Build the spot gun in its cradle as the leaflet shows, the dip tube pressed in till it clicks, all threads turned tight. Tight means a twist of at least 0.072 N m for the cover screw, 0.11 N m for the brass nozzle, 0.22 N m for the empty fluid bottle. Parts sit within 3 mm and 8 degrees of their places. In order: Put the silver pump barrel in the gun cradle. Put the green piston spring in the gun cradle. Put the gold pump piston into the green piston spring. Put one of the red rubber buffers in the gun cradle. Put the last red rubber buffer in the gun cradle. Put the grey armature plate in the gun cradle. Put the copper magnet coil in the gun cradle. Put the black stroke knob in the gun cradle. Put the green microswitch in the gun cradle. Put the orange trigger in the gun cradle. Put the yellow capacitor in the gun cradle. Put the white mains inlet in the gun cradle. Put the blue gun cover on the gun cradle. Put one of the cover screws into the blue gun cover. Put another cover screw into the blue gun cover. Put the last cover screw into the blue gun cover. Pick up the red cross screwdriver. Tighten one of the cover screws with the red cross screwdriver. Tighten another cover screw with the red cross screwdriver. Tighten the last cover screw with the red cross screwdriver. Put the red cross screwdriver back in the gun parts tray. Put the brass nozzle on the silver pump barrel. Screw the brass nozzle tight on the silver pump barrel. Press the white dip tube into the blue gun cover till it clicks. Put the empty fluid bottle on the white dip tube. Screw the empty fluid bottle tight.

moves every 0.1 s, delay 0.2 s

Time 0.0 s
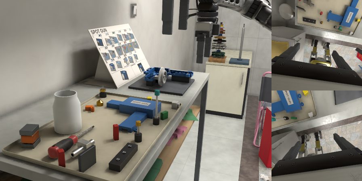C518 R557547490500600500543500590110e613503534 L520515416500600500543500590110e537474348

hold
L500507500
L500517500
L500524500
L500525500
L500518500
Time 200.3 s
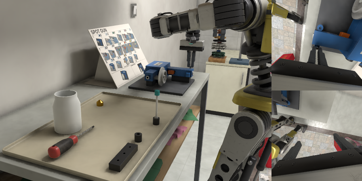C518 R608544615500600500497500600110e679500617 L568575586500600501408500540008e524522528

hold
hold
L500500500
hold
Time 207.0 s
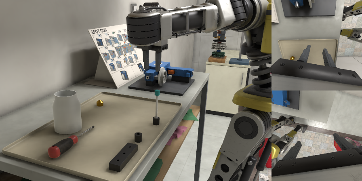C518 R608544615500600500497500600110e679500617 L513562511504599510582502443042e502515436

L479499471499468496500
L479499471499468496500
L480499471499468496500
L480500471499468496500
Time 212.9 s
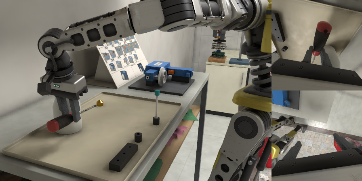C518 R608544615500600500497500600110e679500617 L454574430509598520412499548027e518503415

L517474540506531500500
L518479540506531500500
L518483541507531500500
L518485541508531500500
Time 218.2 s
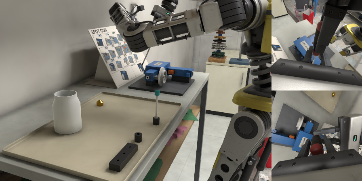C518 R520538570461591488413459472031e604495613 L519544570573564523529501404027e500528491

R500500500500500500490
R500500500500500500490
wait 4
L500500500500500500519
hold
hold
hold
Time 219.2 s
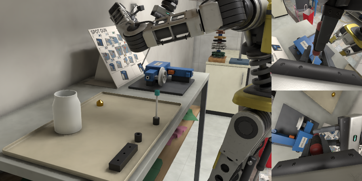C518 R520538570461591488413459472029e604495613 L519544570573564523529501404046e500528491

L497498499
L493494497
L489490496
L486488496
L487488496
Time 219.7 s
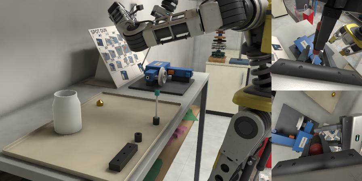C518 R520538570461591488413459472029e604495613 L518543570573564523529500404046e500527491

L490490497
L493493498
L495496498
hold
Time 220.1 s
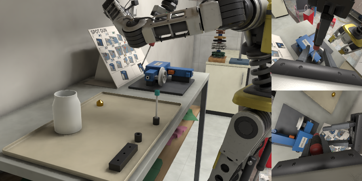C518 R520538570461591488413459472029e604495613 L512538568573564523529501404046e499524492

hold
hold
R498496503503494498500 L501496491495497504500
R496492506507486496500 L503492479490494508500
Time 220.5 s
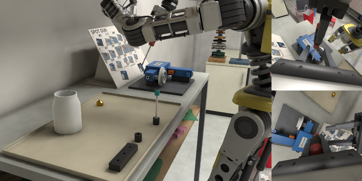C518 R520538570461591488413459472029e604495613 L511537568573564523529501404046e499523492

R493490509512477493500 L504493467486490512500
R490491512514469491500 L505498458483486516500e491487460
R489493514514463489500 L505502453482483518500
R489496515513461488500 L505503452482482518500
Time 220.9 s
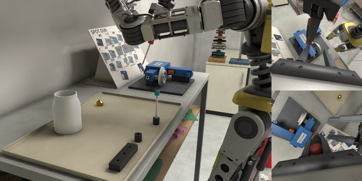C518 R519535573469595490419468451029e600493610 L512535559563575520538492408046e496520484

R489501515510461488500 L505504453484481519500
R490506515508465488500 L505506453486480520500e501478461
R493509511505475492500 L504509453488480520500e504480464
R496510506503486496500 L504511455489481519500e505488470
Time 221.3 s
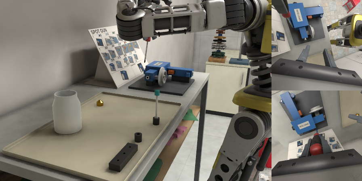C518 R514534580492600496456493410029e588491598 L514536539534593512565486426046e494514466

R498509504501493498500 L504513465492485515500
R499506502500497499500 L502514476495489510500
R499502501500499500500 L501509488
R499501500501499500500 L501503496499499501500
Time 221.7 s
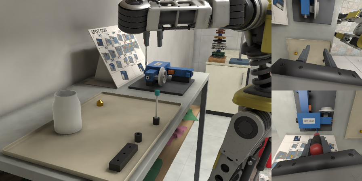C518 R512538583501600500481500402029e582493591 L516541520504600502586498448046e496508452

L500500500
R500500500
hold
hold
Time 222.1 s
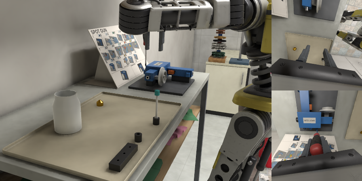C518 R512538583502600501482501402029e582493590 L516543517500600500588500453046e496509450

hold
R500501502499505499500
R499503504499510499500
R499506502499512500500
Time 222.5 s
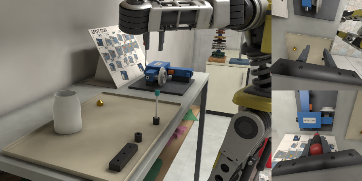C518 R512539583502600501482501402029e582493591 L516543517500600500588500452046e496509450

R500507501500511500500
R500506500500507500500
R500505500
R500505500
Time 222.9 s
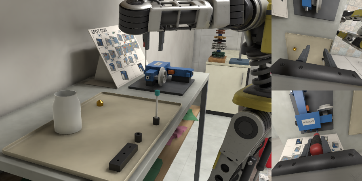C518 R512541584502600499465500406029e582494591 L516543517500600500588500452046e496509450

R500506500
R500507500
R500507500
hold
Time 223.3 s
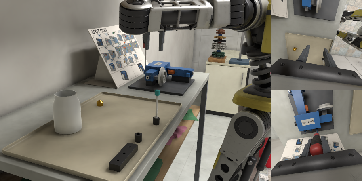C518 R511542584502600499464500407029e582495591 L516543517500600500588500452046e496509450

hold
R500504500500524499500e499498499
R500502500500548499500e501496500
R500501500500557499500
R500501499500558499500
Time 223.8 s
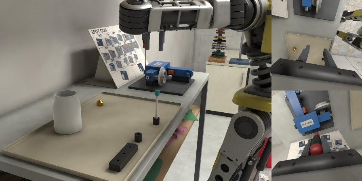C518 R511542584502600499442500418029e582495591 L516543517500600500588500452046e496509450

R500501499500558500500e501498502
R500501499500558500500
R500500500500558500500
R500500500500558500500e501497502
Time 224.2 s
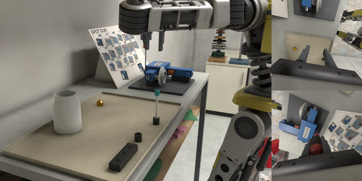C518 R511542584501600498400501492029e582494591 L516543517500600500588500452046e496509450

R500500500500558500500
R500500500500556500500
R500501500500547500500e501498501
R500502500500537500500
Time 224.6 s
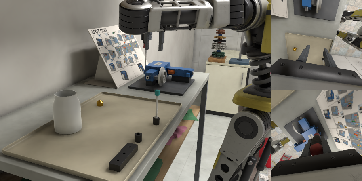C518 R511542584499600499430500572029e583493592 L516543517500600500588500452046e496509450

R500502500500533500500
R500503500500530500500
R500503500499519500500
hold
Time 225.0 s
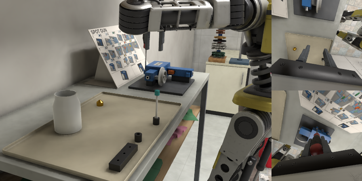C518 R511542584499600499481500598029e583492593 L516543517500600500588500452046e496509450

hold
R499503500500500499500
hold
hold
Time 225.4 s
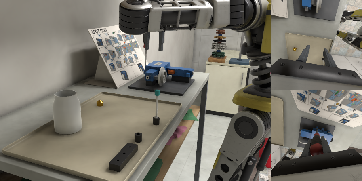C518 R511542584498600499492501600029e584492593 L516543517500600500588500452046e496509450

R501503500500521500500e501496501
R501503500500542500500
R500503500500550500500
R500503500500551499500
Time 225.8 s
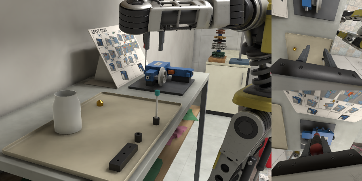C518 R511542584498600500515500599029e583492592 L516543517500600500588500452046e496509450

R500503501500551499500e499497497
R500503500500551499500
R500503500500551499500
R501503500500551500500
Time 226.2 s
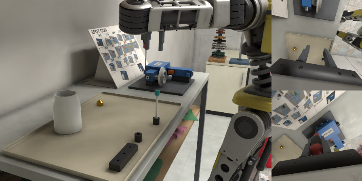C518 R511542584499600501580500561029e583490592 L516543517500600500588500452046e496509450

R501503500500551500500e501496499
R500503500500551499500
R500503500500551499500
R501503500500551499500
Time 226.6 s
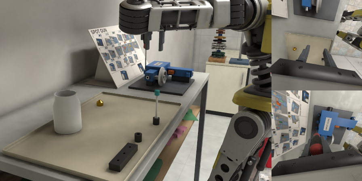C518 R511542584500600501599500487029e583489591 L516543517500600500588500452046e496509450

R501503500500551499500e498497496
R500503500500547499500
R500503499500529499500
R501503500500510499500
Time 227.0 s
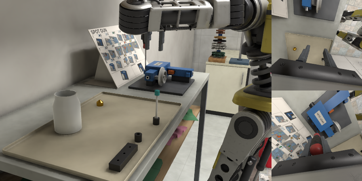C518 R511542584501600501562500422029e583488590 L516543517500600500588500452046e496509450

R501503500
hold
hold
R500498500
R500494500500496500500
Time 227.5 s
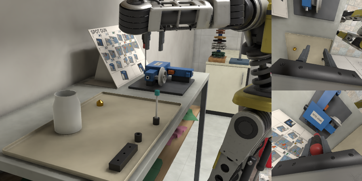C518 R511542584501600501548500412029e582488589 L516543517500600500588500452046e496509450

R501493499500475500500
R501496500500453500500
R500499500499443500500e501501502
R499500500499442500500
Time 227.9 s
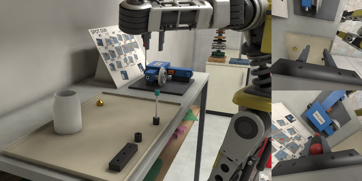C518 R512541584501600501569500428029e583487589 L516543517500600500588500452046e496509450

R500500500500442501500
R500500500500442500500
R500500500500442500500e500501501
R500500500500441500500
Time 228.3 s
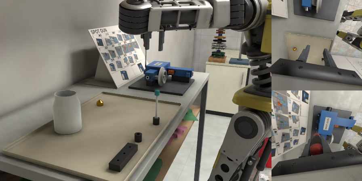C518 R511541584500600501600500507029e583489591 L516543517500600500588500452046e496509450

R500499500499441500500
R500500500499442500500e501503502
R500501500500442501500
R500500500500441500500
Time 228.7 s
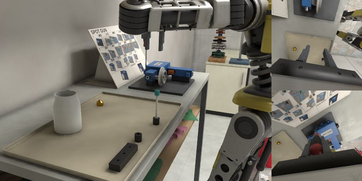C518 R511540584500600500557500582029e583490591 L516543517500600500588500452046e496509450

R500500500500441500500e499502499
R500500499500441500500
R500499500500442500500
R500500500500442500500e499502499
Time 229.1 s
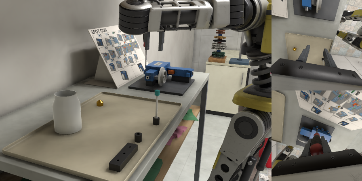C518 R511541584499600499472501596029e583491592 L516543517500600500588500452046e496509450

R500501500500441500500
R500500500499441500500
R500500500499442500500e499501498
R500500500500442501500
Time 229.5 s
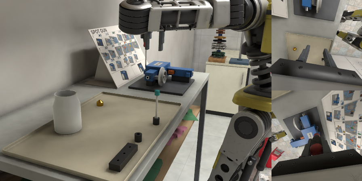C518 R511541584501600499408501538029e583492592 L516543517500600500588500452046e496509450

R500500500500441501500
R501502500500445500500
R500505500500469500500
R500506499500497500500
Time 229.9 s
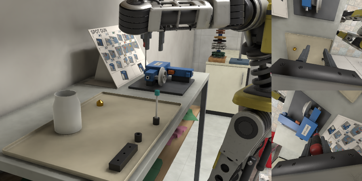C518 R511541584501600499412501453029e582494591 L516543517500600500588500452046e496509450

R500504499500526500500e501498501
R500503500500548500500e502498502
R500503500500557500500
R500503500500558499500e502499501
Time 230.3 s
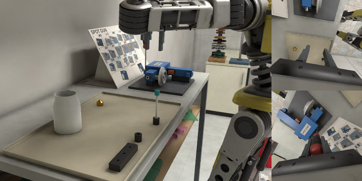C518 R511542584501600499408501462029e582494591 L516543517500600500588500452046e496509450

R500503501499558499500
R500503501500559500500
R500503500500559499500e501497500
R500503500500558499500
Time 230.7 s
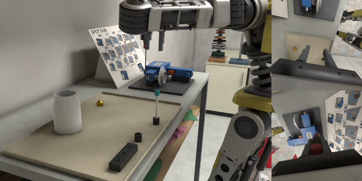C518 R511542584500600498412501547029e583494592 L516543517500600500588500452046e496509450

R500503500500558499500
R500503500500559499500
R500503500500559499500e501497499
R501503500500559499500
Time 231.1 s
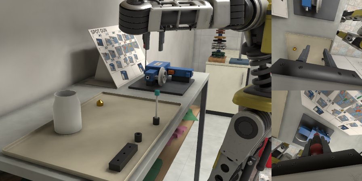C518 R511543584499600499469501595029e583492592 L516543517500600500588500452046e496509450

R501503500500559499500
R500503500500558499500e501498498
R500503500500558499500
R500503500500559499500
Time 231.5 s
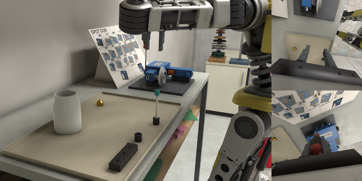C518 R511543584499600500563501577029e583491592 L516543517500600500588500452046e496509450

R501503500500559499500e499496497
R501503500500558500500
R501503500500558499500
R500503500500559499500
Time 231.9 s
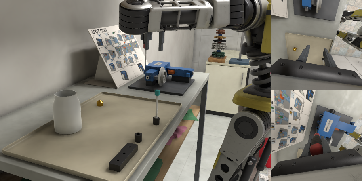C518 R511543584500600501600500500029e583490591 L516543517500600500588500452046e496509450

R500503500500559499500e498498496
R501503500500554499500
R500503499500534500500
hold
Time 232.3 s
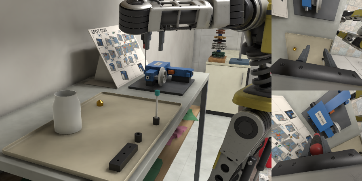C518 R511543584501600501564500423029e583489590 L516543517500600500588500452046e496509450

R500503500500502499500
hold
hold
R501498500
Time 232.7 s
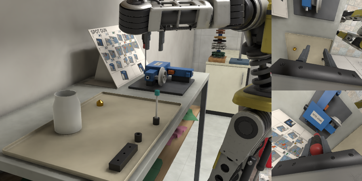C518 R511543584501600501548500412029e582488590 L516543517500600500588500452046e496509450

R500494500500496500500
R500493500500476500500
R500496499500453500500e500499500
R500499500500443500500e501499501
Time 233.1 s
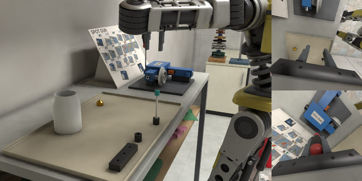C518 R511541584501600501554500416029e583488590 L516543517500600500588500452046e496509450

R500500500499442500500
R500500500499442500500
R500500500500442500500
R500500500500441500500e502501502
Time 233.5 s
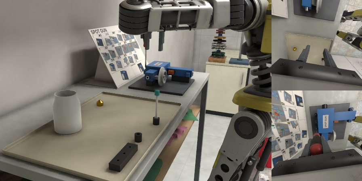C518 R511541584500600501599500485029e583488590 L516543517500600500588500452046e496509450

R500500500499441500500
R500499500499442500500
R500500500500442500500
R500500500500441501500e501501502
